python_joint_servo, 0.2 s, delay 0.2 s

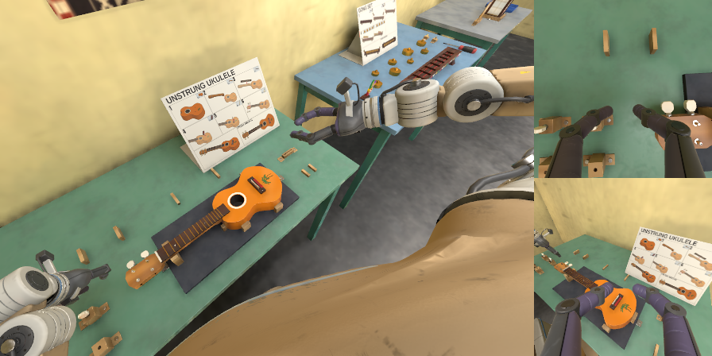R joints 6 95 -30 128 -7 4 166, 399 -293 330, 63 62 -47, 70 -71 0, 27, tips 0 -22 146, 0 21 146. L joints 0 7 -10 109 26 -89 88, 382 303 80, 32 6 -95, 23 -97 2, 28, tips 0 22 146, 0 -22 146. Torso joints 678. Base. Head -28 54. Camera 78 -36 686, 51 -28 -81, -47 -88 0
right.servo_j([0.106, 1.660, -0.522, 2.241, -0.126, 0.067, 2.899])
right.gripper.move(0.027)
right.move_thumb(0.000, -0.022, 0.146)
right.move_index(0.000, 0.021, 0.146)
left.servo_j([-0.008, 0.119, -0.173, 1.899, 0.462, -1.557, 1.539])
left.gripper.move(0.028)
left.move_thumb(0.000, 0.022, 0.146)
left.move_index(0.000, -0.022, 0.146)
torso.move(0.678)
base.move(0.000, 0.000, 0.000)
head.move(-0.491, 0.945)

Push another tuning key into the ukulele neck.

right.servo_j([0.108, 1.654, -0.516, 2.238, -0.135, 0.066, 2.900])
right.move_index(0.000, 0.022, 0.146)
left.servo_j([-0.462, 0.131, -0.116, 2.108, 0.367, -0.887, 1.629])
